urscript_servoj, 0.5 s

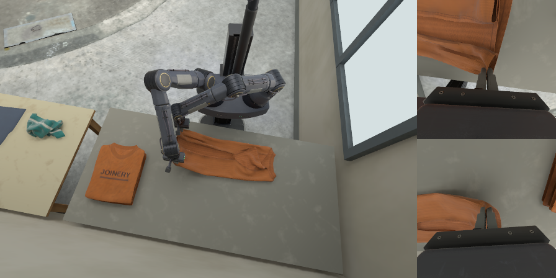R joints 32 39 21 93 -42 52 -161, 486 -348 935, 0 0 -100, -12 -99 0, 3. L joints -62 80 8 56 -18 64 71, 284 -332 937, 0 0 -100, -9 -100 0, 3. Torso joints 592. Base. Camera 808 -202 2069, -38 3 -92, -1 100 4
servoj([0.5500, 0.6858, 0.3631, 1.6199, -0.7392, 0.9130, -2.8156]) # right
rq_move(248) # right
servoj([-1.0874, 1.4016, 0.1456, 0.9711, -0.3182, 1.1135, 1.2399]) # left
rq_move(249) # left
set_torso([0.592])
set_base([0.000, 0.000, 0.0000])

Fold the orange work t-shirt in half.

servoj([0.3900, 0.5595, 0.4348, 1.6107, -0.6582, 1.1070, -2.7038]) # right
rq_move(255) # right
servoj([-1.0331, 1.0878, 0.1502, 1.2469, -0.3041, 1.1513, 1.2027]) # left
rq_move(255) # left
set_base([0.000, 0.000, -0.0003])
